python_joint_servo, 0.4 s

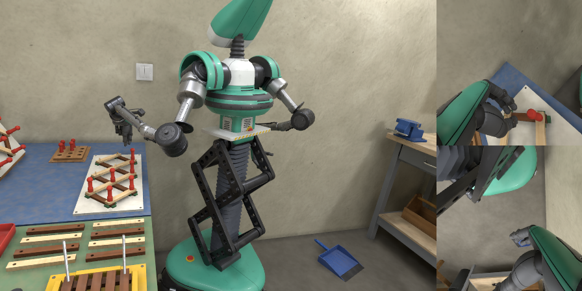R joints -55 10 0 132 0 -109 0, -56 -262 -18, -94 -18 -28, 29 -4 -95, 96, tips 15 -12 123, 21 106 124, 4 106 125, -13 107 122, -28 104 102. L joints -31 37 37 124 76 -78 -47, 307 375 106, 1 1 -100, -72 69 0, 8, tips 15 -35 124, 24 -58 126, 7 -59 125, -10 -41 63, -21 -40 57. Torso joints 316. Base. Camera -808 957 557, 64 -69 -34, -71 -70 9
right.servo_j([-0.964, 0.183, -0.003, 2.300, 0.001, -1.909, -0.002])
right.gripper.move(0.096)
right.move_thumb(0.015, -0.012, 0.123)
right.move_index(0.021, 0.106, 0.124)
right.move_middle(0.004, 0.106, 0.125)
right.move_ring(-0.013, 0.107, 0.122)
right.move_little(-0.028, 0.104, 0.102)
left.servo_j([-0.542, 0.641, 0.647, 2.160, 1.319, -1.364, -0.828])
left.gripper.move(0.008)
left.move_thumb(0.015, -0.035, 0.124)
left.move_index(0.024, -0.058, 0.126)
left.move_middle(0.007, -0.059, 0.125)
left.move_ring(-0.010, -0.041, 0.063)
left.move_little(-0.021, -0.040, 0.057)
torso.move(0.316)
base.move(0.000, 0.000, 0.000)

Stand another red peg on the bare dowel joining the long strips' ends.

right.servo_j([-0.964, 0.183, -0.003, 2.299, 0.001, -1.907, -0.002])
left.servo_j([-0.219, 0.808, 0.423, 1.841, 1.286, -1.281, -0.731])
left.gripper.move(0.026)
left.move_thumb(0.015, -0.026, 0.124)
left.move_index(0.023, -0.067, 0.125)
left.move_middle(0.006, -0.067, 0.126)
left.move_ring(-0.010, -0.041, 0.066)
left.move_little(-0.021, -0.040, 0.058)
